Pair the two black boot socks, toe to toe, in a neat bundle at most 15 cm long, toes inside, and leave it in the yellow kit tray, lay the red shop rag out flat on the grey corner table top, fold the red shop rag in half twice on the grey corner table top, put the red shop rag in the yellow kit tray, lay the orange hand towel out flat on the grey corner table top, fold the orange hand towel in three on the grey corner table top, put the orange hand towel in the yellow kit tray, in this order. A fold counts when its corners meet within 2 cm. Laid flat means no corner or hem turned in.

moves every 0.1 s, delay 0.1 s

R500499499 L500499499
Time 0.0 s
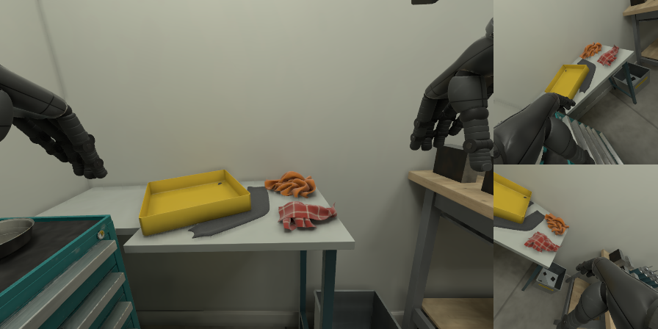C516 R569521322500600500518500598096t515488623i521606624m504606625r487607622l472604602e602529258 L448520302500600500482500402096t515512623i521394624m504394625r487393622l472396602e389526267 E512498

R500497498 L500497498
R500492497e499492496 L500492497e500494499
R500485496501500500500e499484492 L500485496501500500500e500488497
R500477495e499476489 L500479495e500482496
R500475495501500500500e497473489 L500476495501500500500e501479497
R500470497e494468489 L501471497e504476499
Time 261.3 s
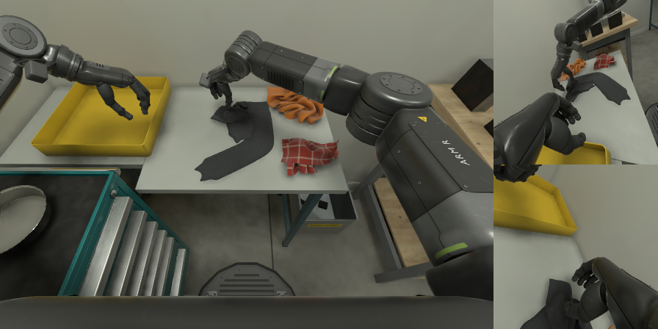C557 R482613386504600509429496570040t515519624i521574625m504574625r488575622l473577609e559563316 L430596352516598489414508450024t515473625i521434626m504433626r488433621l473431609e381572277 E500555

R499512503502479499500
R499514503503480499500
R500513503503481499500
R500510501502485499500
R500507500501489499500
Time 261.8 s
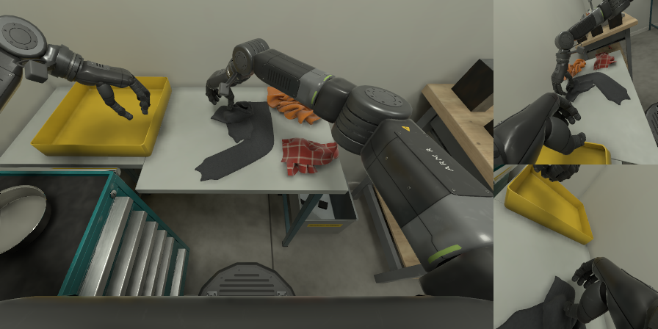C557 R481619388502599513411496546040t515519624i521574625m504574625r488575622l473577609e555567315 L430596352516598489414508450024t515473625i521434626m504433626r488433621l473431609e381572277 E500555

hold
hold
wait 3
R502498499
hold
R502498499
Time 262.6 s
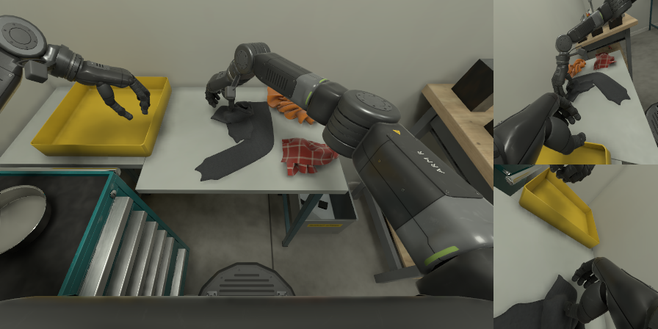C557 R481621388502599514407497537040t515519624i521574625m504574625r488575622l473577609e552569314 L430596352516598489414508450024t515473625i521434626m504433626r488433621l473431609e381572277 E500555

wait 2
R502503498
R502508498500500499500
R502515497499500497500
R502517496499500497500
R502516496499500498500
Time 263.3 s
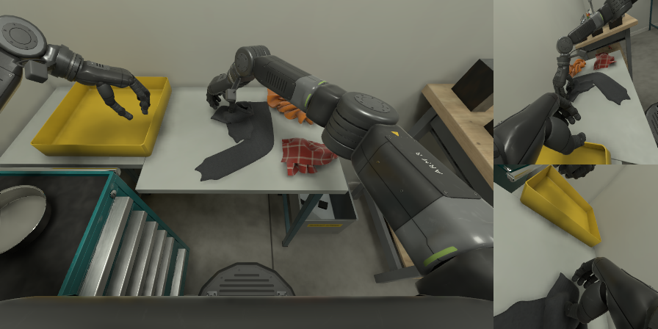C557 R482624388504599513407498537040t515519624i521574625m504574625r488575622l473577609e551570314 L430596352516598489414508450024t515473625i521434626m504433626r488433621l473431609e381572277 E500555

R502512497
R501507499
R501505499
hold
hold
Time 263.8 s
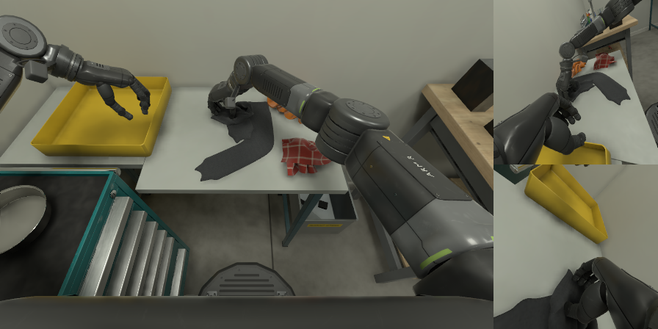C557 R482630388505599513407500537041t515519624i521574625m504574625r488575622l473577609e549572313 L430596352516598489414508450024t515473625i521434626m504433626r488433621l473431609e381572277 E500555

hold
R502501498t500502500i500498500m500498500r500497500l500498500
R503501498t500505500i500495500m500495500r500494500l500496500
R504501498500500500500m500495500l500496500
R503501498i500495500m500495500r500494500l500495500
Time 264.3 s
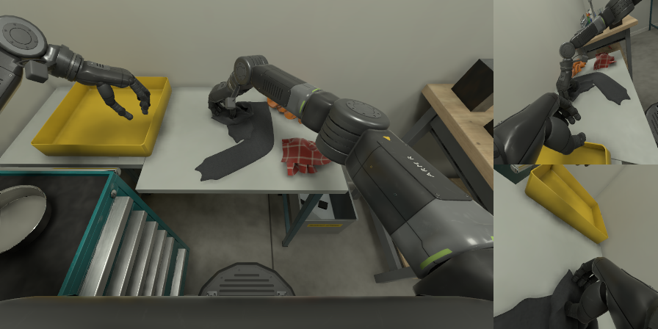C557 R482630388506599513407501537036t515521624i521571625m504571625r488571622l472574609e549572313 L430596353516598489414508450024t515473625i521434626m504433626r488433621l473431609e381572277 E500555

R503501498t500504500i500495500m500495500r500494500l500495500
R503501498t500504500i500495500m500495500r500494500l500495500
R504501498t501505500i500495500m500495500r500494500l500495500
R504501497t501505500i500495500m500495500r500494500l500495500
Rt501505500i500495500m500495500r500494500l500495500
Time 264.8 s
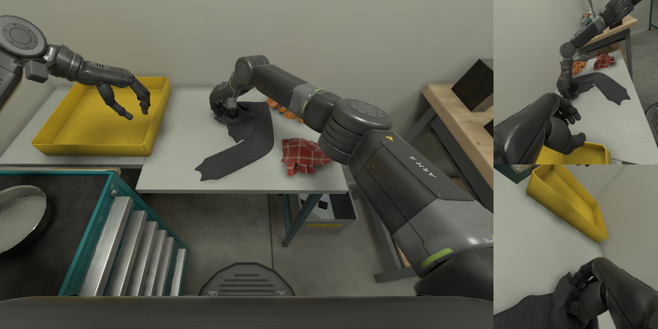C557 R483630387506599513407501537024t515525624i521564625m504564625r488562622l472567609e550572314 L430596353516598489414509450024t515473625i521434626m504433626r488433621l473431609e381572277 E500555

R503501497t500505500i500495500m500495500r500494500l500494500
R503501498t501506500i500495500m500495500r500494499l500494500
R503502498t501506500i500495500m500495500r500494499l500494500
R503502498t501506500i500494500m500494500r500494500l500494500
R503502498t501506500i500494500m500494500r500495500l500494500
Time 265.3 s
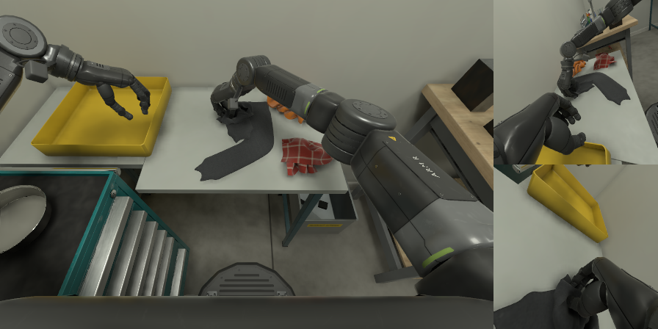C557 R484630387506599513407501537009t514532625i521556626m504555626r487552622l472557609e552573314 L430596353516598489414509450024t515473625i521434626m504433626r488433621l473431609e381572277 E500555

R504502498t501507500i500494500m500494500r500495500l501494500e503498501
Rt501508499i500493498m500494499l501494500
R504502498t501506499i500496499m500497499
R504502498t502512497i499493498m500495498
R504502498t502518494i499491497m501494497
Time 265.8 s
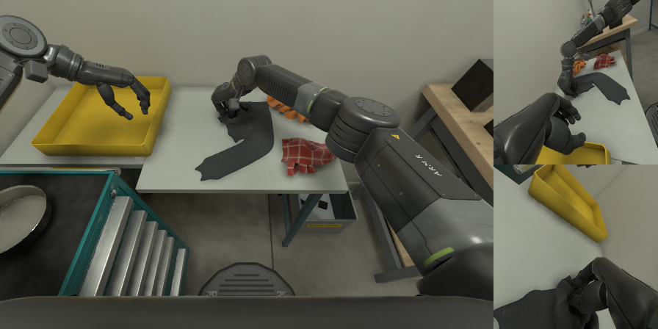C557 R485629387506599513407501537003t514534625i521552626m504552627r487547622l473549610e554572314 L430596353516598489414508450024t515473625i521434626m504433626r488433621l473431609e381572277 E500555

Rt502519494i499489496m501493497
Rt502519494i499489496
hold
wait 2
R502496498500501500500
R501489497500503501500
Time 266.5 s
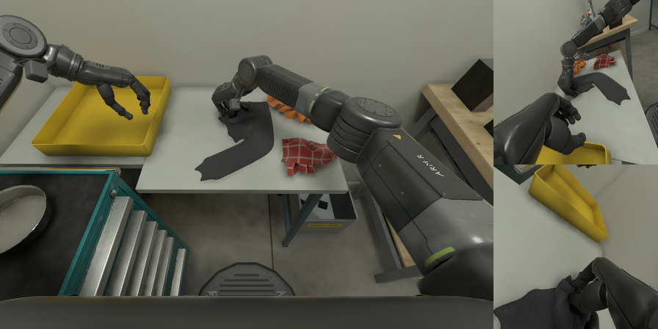C557 R485629386506599513407500537001t514535625i521551626m504552627r487547622l473549610e554572314 L430596353516598489414509450024t515473625i521434626m504433626r488433621l473431609e381572277 E500555

R500477495500505503500
R498465494500507505500
R497457492500509505500
R497453491501510505500
R498449490501513505500e518473503
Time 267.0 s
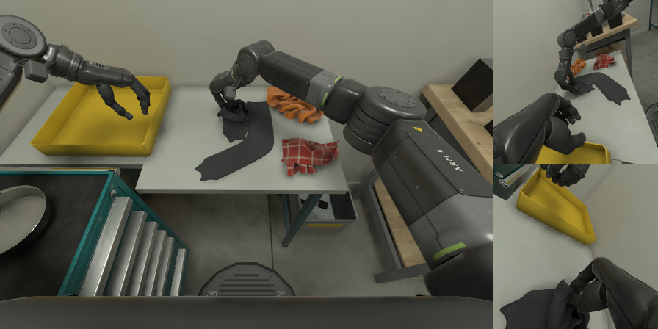C557 R484616384502599512412496547001t514535625i521551626m504552627r487547622l473549610e561567315 L430596352516598489414508450024t515473625i521434626m504433626r488433621l473431609e381572277 E500555

R499446489500515504500
R500443487500517503500
R500442485500518503500
R501441485501519503500
R501441486500520502500e500462498
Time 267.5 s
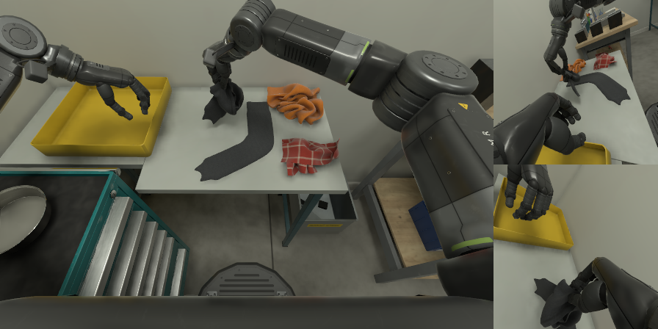C557 R483588378499599514430489570001t514535625i521550626m504552627r487547622l473549610e569551316 L430596352516598489414508450024t515473625i521434626m504433626r488433621l473431609e381572277 E500555

R501441486500520502500
R500440485500519502500
R500442485500519502500
R500442484501519502500
R498444481501519503500e484462492
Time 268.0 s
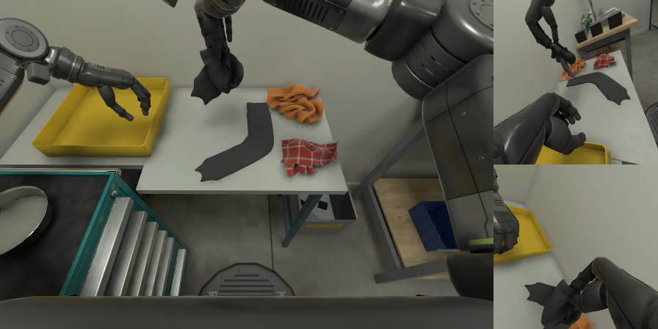C557 R483561372500599515456487589001t513535625i521550626m504552627r487547622l473549610e566534314 L430597353516598489414508450024t515473625i521434626m504433626r488433621l473431609e381573277 E500555

R496446476501519503500
R493449471501520503500
R490451466501520503500
R488455464501520503500
R488460463501519502500e472467482
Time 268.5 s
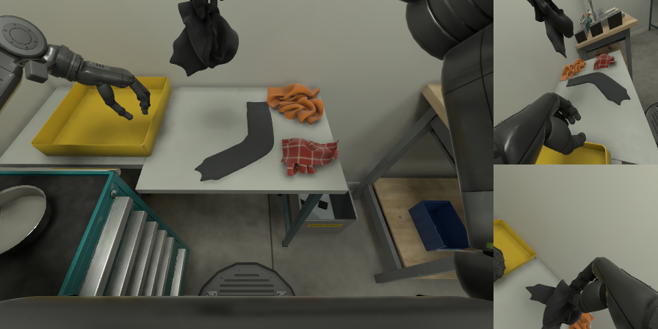C557 R479539360499599516484484597001t513535625i521550626m504552627r487547622l473549610e559520310 L430596352516598489414508450024t515473625i521434626m504433626r488433621l473431609e381572277 E500555

R488470463502517501500e475465478
R489480463502515501500e478463475
R489489464502514500500e479465473
R489494464501513500500e478468471
R489497465501512500500e477471470
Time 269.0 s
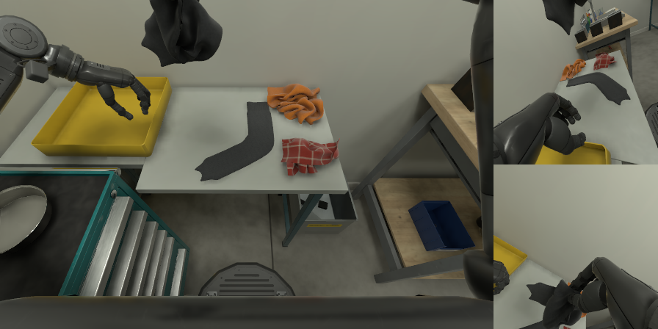C557 R474528344502598519511481598001t513535625i521550626m504552627r487547622l473549610e549503300 L430596353516598489414509450024t515473625i521434626m504433626r488433621l473431609e381572277 E500555

R490497468501511500500e478478473
R492497474501508499500
R495498482501506499500
R498499491500503500500
hold
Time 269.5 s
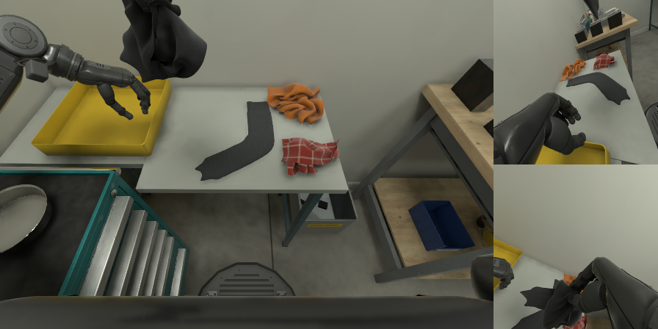C557 R469527332506598521525479595001t513535625i521550626m504552627r487547622l473549610e540494289 L431596353516598489414509450024t515473625i521434626m504433626r488433621l473431609e381572278 E500555

R502499499
hold
hold
hold
hold
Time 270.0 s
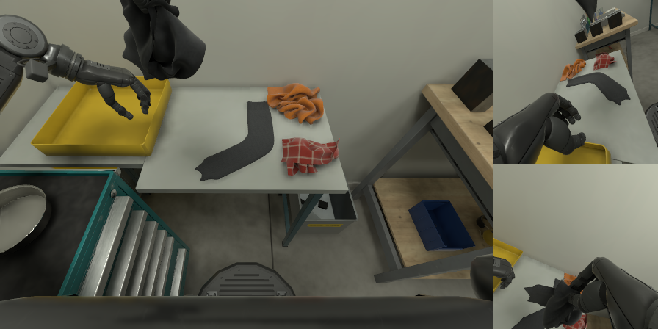C557 R469527331505598520525479595001t513535625i521550626m504552627r487547622l473549610e540494289 L431596353516598489414508450024t515473625i521434626m504433626r488433621l473431609e381572277 E500555

R501499498
hold
hold
hold
hold
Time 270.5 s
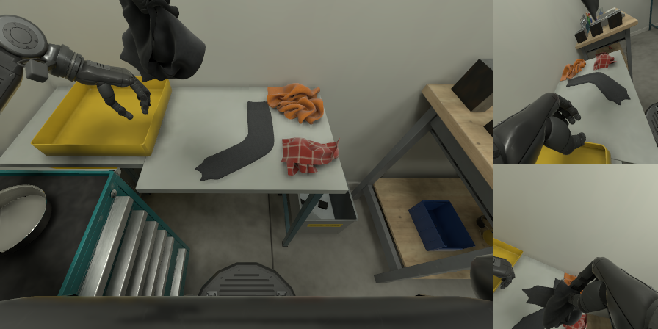C557 R469527331505598520525479595001t513535625i521550626m504552627r487547622l473549610e540494289 L431596353516598489414508450024t515473625i521434626m504433626r488433621l473431609e381572277 E500555

hold
E501498
E507481
E518451
E530418
E537397
E538395
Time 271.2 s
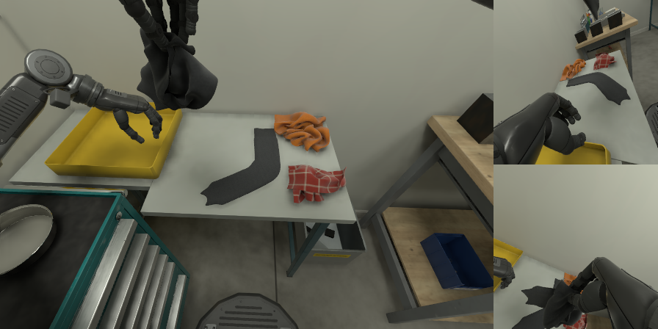C545 R477531331507598520532479592001t513535625i521550626m504552627r487547622l473549610e544498284 L440600355515598488410508457024t515473625i521434626m504433626r488433621l473431609e385577284 E504543

E531414
E520446
hold
hold
hold
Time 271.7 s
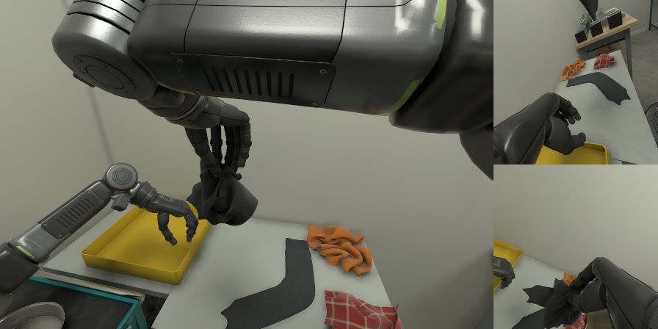C525 R490539332509598519543479588001t513535625i521550626m504552627r487547622l473549610e551506277 L456608361513598486406508468024t515473625i521434626m504433626r488433621l473431609e393585297 E512523

hold
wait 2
E498504
E491524
E480556
E468587
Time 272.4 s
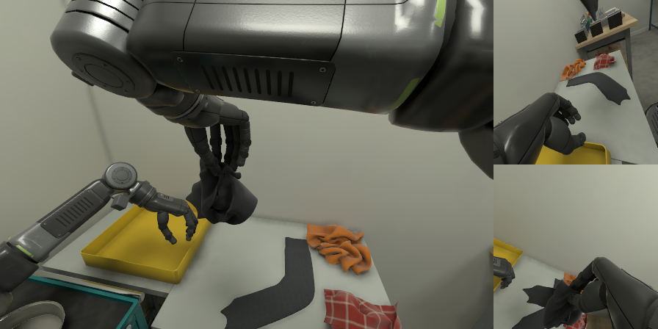C527 R489539332509598519542479588001t513535625i521550626m504552627r487547622l473549610e550505277 L455607360514598487406508467024t515473625i521434626m504433626r488433621l473431609e392584295 E511525

E461606
E462604
E471581
hold
hold
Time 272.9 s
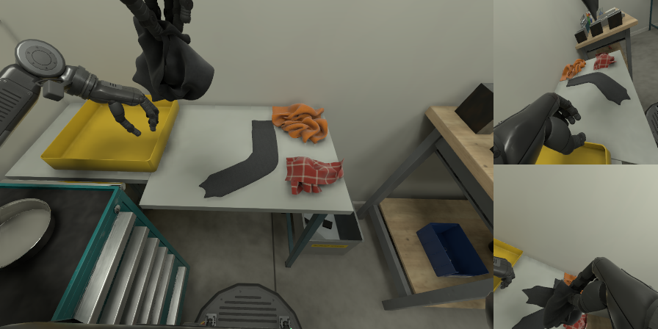C554 R471528331506598520527479594001t513535625i521550626m504552627r487547622l473549610e541495288 L433597353516598489413508451024t515473625i521434626m504433626r488433621l473431609e382573279 E501552

hold
hold
hold
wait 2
R501506502 L497498499
R500515506 L492497499501499500500
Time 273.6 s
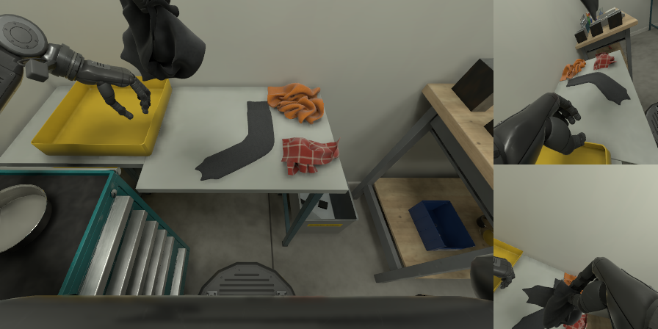C557 R469527331505598520525479595001t513535625i521550626m504552627r487547622l473549610e540494289 L431596353516598489414508450024t515473625i521434626m504433626r488433621l473431609e381572278 E500555

R500530513499499500500 L484495499501498501500
R499542519499498500500 L479494499502497501500
R499551523499498501500e499521519 L476493499502497501500
R498554524499498501500e498529523 L479494499502497501500
R498555524499498501500e498538527 L484495499
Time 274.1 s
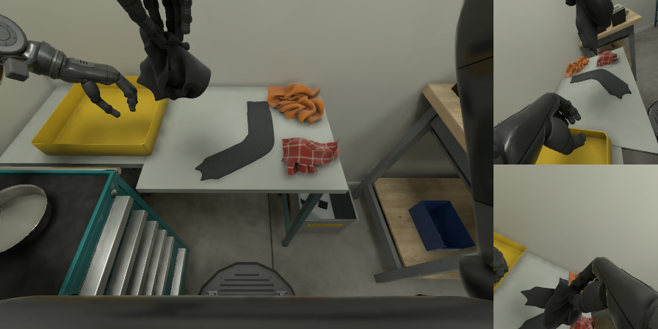C557 R468545339505598519523481595001t513535625i521550626m504552627r487547622l473549610e540500295 L422594353515599492416509447024t515473625i521434626m504433626r488433621l473431609e379571275 E500555

R498555523499498501500e498547530 L492497499
R499554522499498501500e498549527 L497498499
R498553519e497550523
R498552515499499500500e496551519
R497550511499499500500e495553516
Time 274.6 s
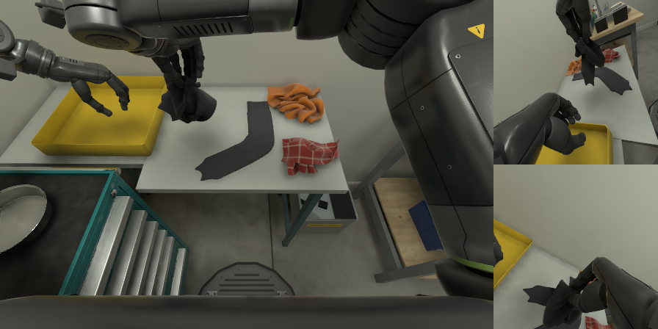C557 R467571350503599517521483596000t513536625i521550626m504552627r487547622l473549610e540521308 L418594353515599493416509446024t515473625i521434626m504433626r488433621l473431609e378570273 E500555

R497550509498500500500e494548511 L501498498500499500500
R497549509e494546508 Le499499499
R499547510499500501500e496544505
R501544511e497545504
R506538513e502538502
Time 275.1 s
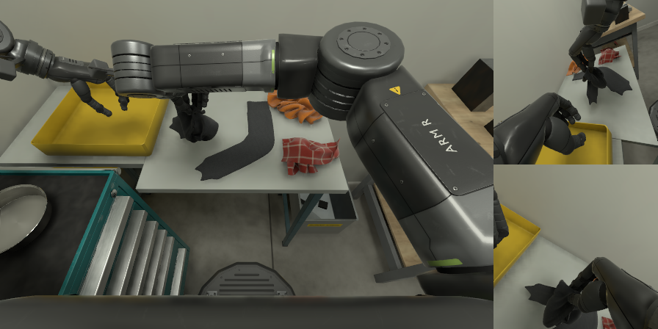C557 R465597356503599514520486597000t513536625i521550626m504552627r487547622l473549610e538548314 L418593352515599493417509445024t515473625i521434626m504433626r488433621l473431609e378569272 E500555

R509534514e503531501 L502499499
R512529516500500500500e505528500
R513529516499500500500e506528499
R515526517498501499500e505521499
R516523518497500499500
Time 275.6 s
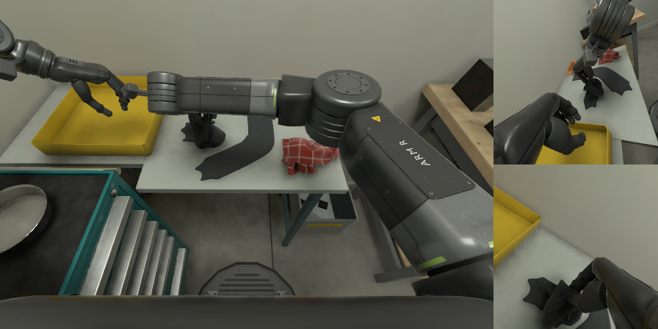C557 R469611363503599513520487597000t513536625i521550626m504552627r487547622l473549610e540560314 L418594353515599493417509446024t515473625i521434626m504433626r488433621l473431609e378570272 E500555

R517523518497500498500
R517521518496500498500
R517520517496500498500 L501498499
R516518516496501498500
R513514512497501499500
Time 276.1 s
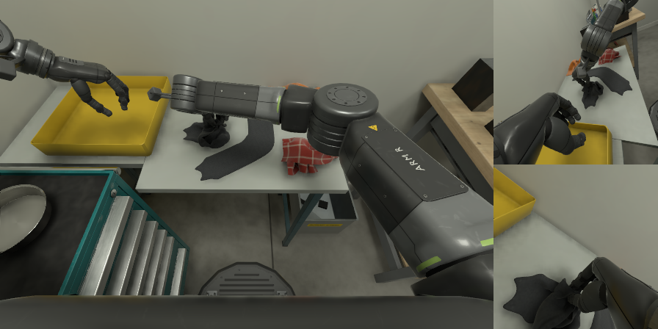C557 R477622372507600506520492598000t513535625i521550626m504552627r487547622l473549610e542565314 L418593352515599493417509446024t515473625i521434626m504433626r488433621l473431609e378570272 E500555

R508510508498500499500
R505504503
hold
R501499499
R501499499m500492496
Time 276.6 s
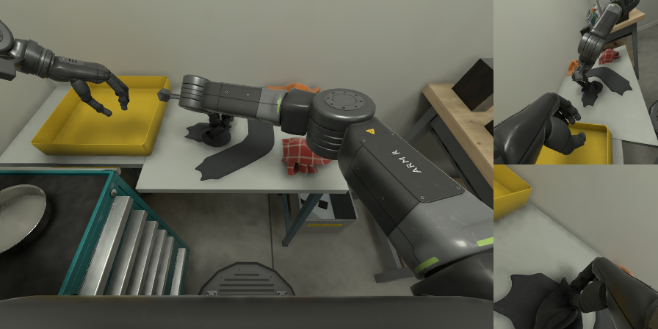C557 R479626375508600504520495598000t513535625i521550626m504552627r487547622l473549610e542567313 L418593352515599493417509446024t515473625i521434626m504433626r488433621l473431609e378569272 E500555

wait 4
R502499499t503512496i500497499m501499498r499506501l498505501
R503499500t503498499i500511501m501511500r500513501l497518501
Rt502487499i500521500m501522501r499521500l499525500
R503498500t502483500i499520500m501517499r500521499l501520499
Rt500486500i500515499m500511498r501514499
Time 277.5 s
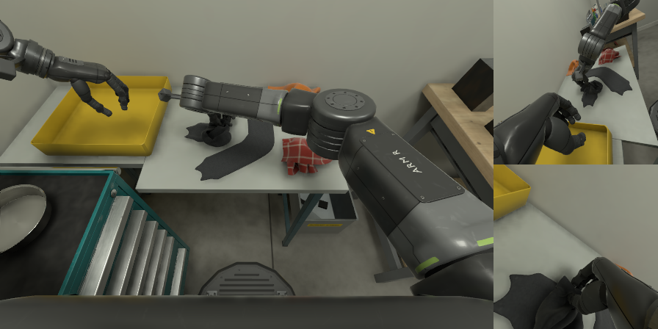C557 R480626375508600504520495598012t515533624i521559626m504562627r487559622l470565611e542567313 L418593352515599493417509446024t515473625i521434626m504433626r488433621l473431609e378569272 E500555

R503498500t500494500m500504498r501507500l502504499
hold
R503499500r500501500
hold
R503499499
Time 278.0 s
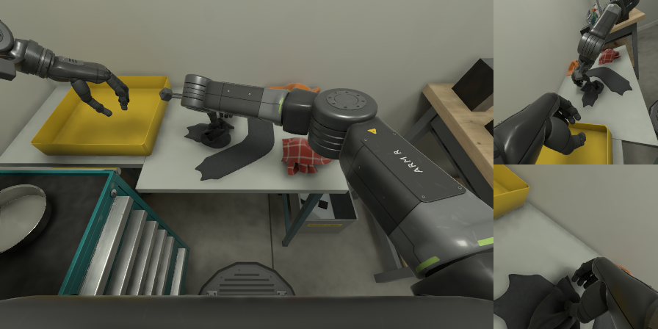C557 R481626375508600504520495598039t515520624i521574625m504573625r488574622l473576609e543567313 L418593352515599493417509446024t515473625i521434626m504433626r488433621l473431609e378569272 E500555

R503499499
hold
R502499500
hold
hold
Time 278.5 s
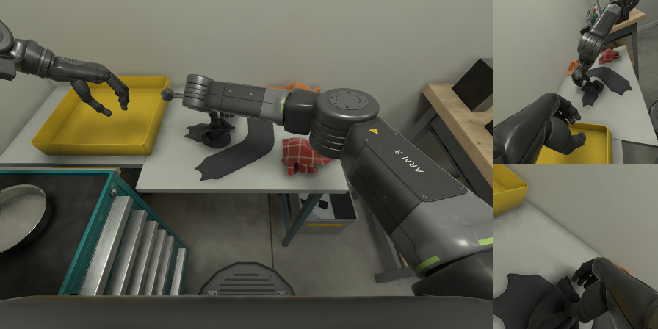C557 R481626376508600504520495598039t515520624i521574625m504573625r488574622l473576609e543567313 L418593352515599493417509446024t515473625i521434626m504433626r488433621l473431609e378569272 E500555

hold
R502494499
R503490499
R505482499
R506477498500499501500e508486504
R509472498502496502500
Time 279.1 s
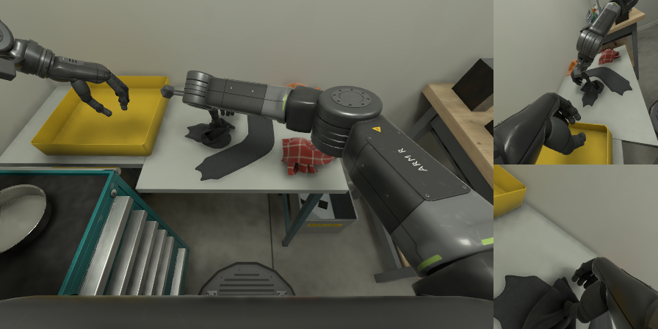C557 R482623376508600504520494598039t515520624i521574625m504573625r488574622l473576609e545566314 L418593352515599493417509446024t515473625i521434626m504433626r488433621l473431609e378569272 E500555

R513472497503493502500
R516475496505489503500
R516478496506487504500
R514483496505488503500
R510488497503491502500
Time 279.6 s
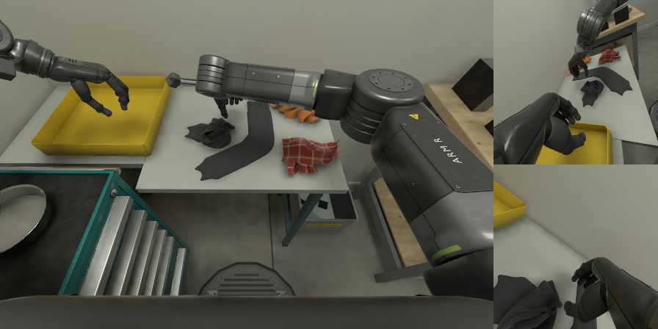C557 R487611375503599511508489599039t515520624i521574625m504573625r488574622l473576609e559560316 L418593352515599493417509446024t515473625i521434626m504433626r488433621l473431609e378570272 E500555

R505493498502495501500
R502497499501498501500
hold
hold
hold
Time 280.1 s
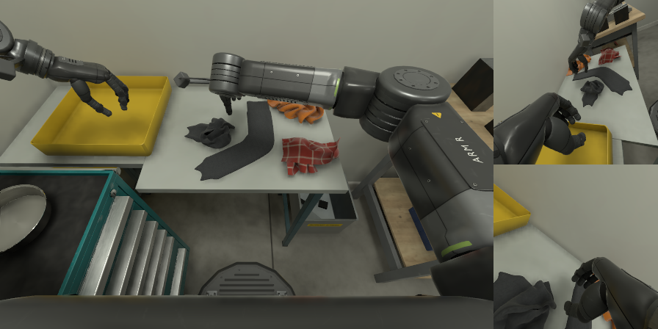C557 R489608375500599514500486599039t515520624i521574625m504573625r488574622l473576609e565559316 L418593352515599493417509446024t515473625i521434626m504433626r488433621l473431609e377569272 E500555

R509496496500498500500 L509501502501498501500t500505500i500495500m500495500r500495500l500495500
R518492493500494500500 L518505505501494503500t500508500i500492500m500492500r500492500l500492500
R533487490501490501500e543491494 L532511511502489505500
R545483486501486501500e558488488 L544515515503485506500
R555480483501483500500e567489481 L553518519504482507500
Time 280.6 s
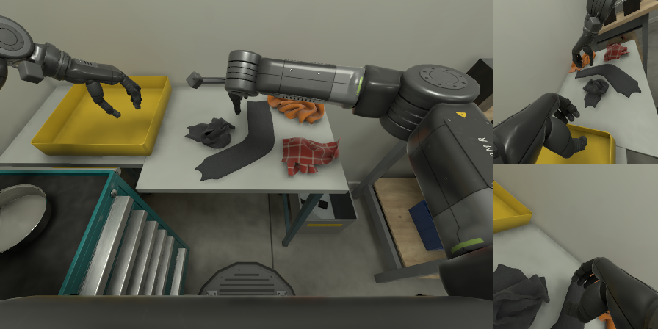C557 R497605372499599515491485598039t515520624i521574625m504573625r488574622l473576609e573558315 L426597356511599496422506438038t515480625i521426626m504426626r488426621l473424609e379570273 E500555

R558478482501482500500e569489474 L556519520504481507500
R558480480501481501500e568490467 L556520521505480507500
R557482479501480501500e565490461 L555521521505480507500
R556485477501479500500e560492456 L548524518505483507500
R556489475500479500500e555494452 L538528514503487506500
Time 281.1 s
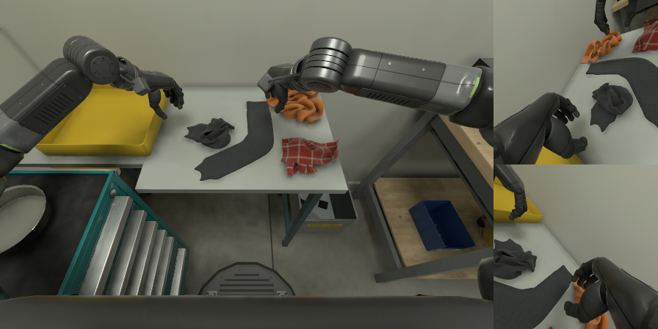C557 R523597364493598516462483591039t515520624i521574625m504573625r488574622l473576609e605553302 L450607366500600503444503417040t515480625i521426626m504426626r488425621l473423609e387575284 E500555

R555492473500479500500e548495450 L523533508502491504500
R550493474500480500500 L511533504
R539494480500484500500 L503526501
R526497486499489500500 L500518499
R513498493499494500500
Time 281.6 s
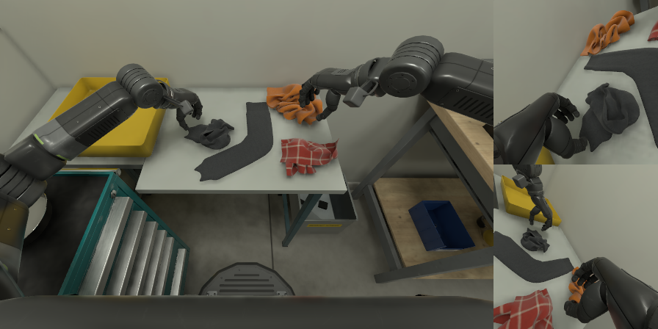C557 R545594353489598514436482575039t515520624i521574625m504573625r488574622l473576609e626552281 L458621370495600505453502412040t515480625i521426626m504426626r488425621l473423609e395583290 E500555

L499502500
hold
hold
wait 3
R498499499 L498498499
hold
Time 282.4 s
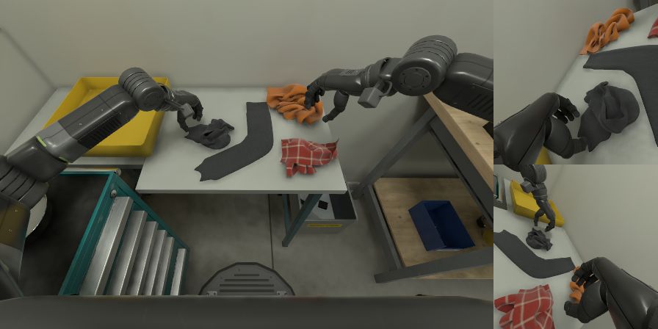C557 R548594352489598513434483573039t515520624i521574625m504573625r488574622l473576609e628552277 L458623370495600505453502412040t515480625i521426626m504426626r488425621l473423609e395584289 E500555

hold
hold
L499503499501497500500
R500499499 L499508499502494499500
L499513499502491499500
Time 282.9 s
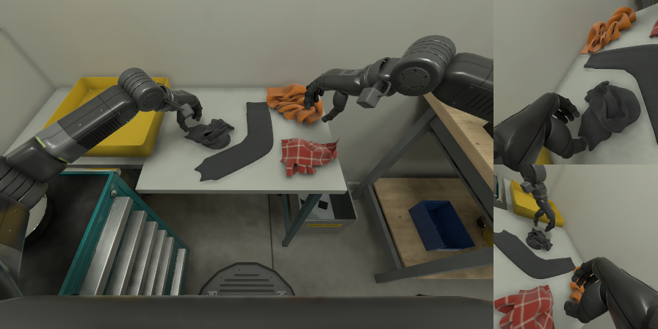C557 R547594352489599513434483573039t515520624i521574625m504573625r488574622l473576609e628552278 L457623370495600506455503411040t515480625i521426626m504426626r488425621l473423609e395584289 E500555

L499515499502490499500
L499514499501492500500
L499512498501495500500
L500508499
L500505499
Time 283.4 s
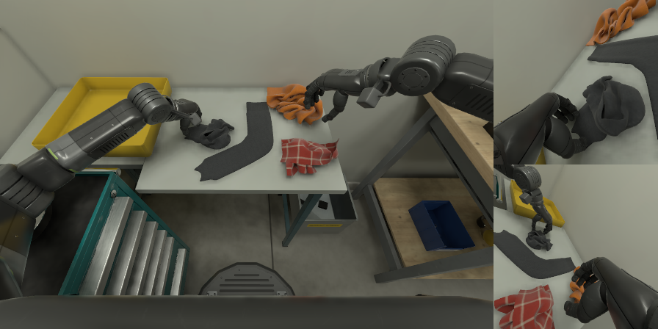C557 R547594352489599513434483573039t515520624i521574625m504573625r488574622l473576609e628552278 L457630370495600507466505406040t515480625i521426626m504426626r488425621l473423609e396588287 E500555

L500503499
hold
hold
L499502499t501494500i500506500m500506500r500505500l500504500
hold
Lt501494500i500507500m500506500r500505500l500504500
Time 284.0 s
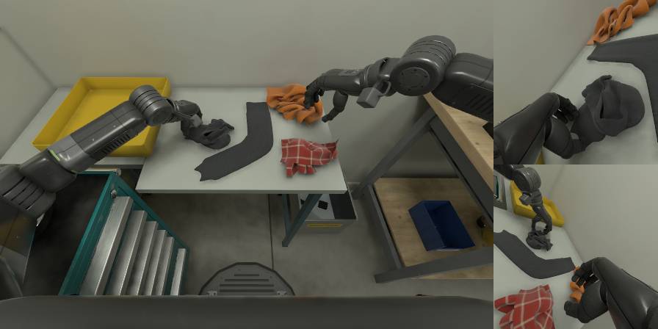C557 R547594353489598513434483573039t515520624i521574625m504573625r488574622l473576609e628552278 L457631370495600508466505406038t514480624i521427626m504427626r488426621l473424609e396588287 E500555

Lt501495500i500507500m500506500r500505500l500505500
Lt501495500i500507500m500506500r500505500
Li500507500m500506500r500505500l500505500
Lt500495500i500507500m500506500r500505500l500505500
Lt500495500i500507500m500506500r500505500l500505500
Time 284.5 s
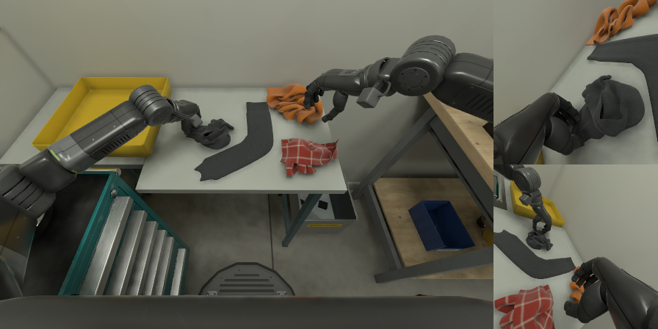C557 R547594353489599513434483573039t515520624i521574625m504573625r488574622l473576609e628552278 L457631370495600508466505406019t515472624i521439626m504438626r488435621l472432609e396588287 E500555

Lt500495500i500507500m500506500r500505500l500506500
Lt501495500i500508499m500506499r500505500l500506500
Lt501495500i500508499m500506500r500505500l500506500
Lt501495500i500507498m500506500r500505500l500506500
Lt500494500m500505500r500505500l500506500
